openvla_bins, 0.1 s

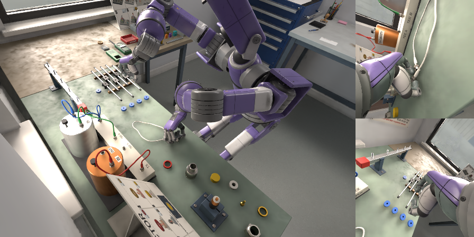R -221 -181 905, -11 68 72, -80 -50 35, 13, tips 17 27 106, 17 67 108, 6 44 74, -10 41 66. L -4 104 893, 24 91 32, 79 -38 48, 12, tips 17 -28 106, 17 -66 108, 7 -44 74, -10 -40 66. Base. Camera 720, 11 -68 -73

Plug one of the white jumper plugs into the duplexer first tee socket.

128 128 128 128 128 128 35 128 128 128 128 128 128 128 128 128 128 128 128 128 127 127 128 128 128 14 128 128 128 128 128 128 128 128 128 128 128 128 128 128 128
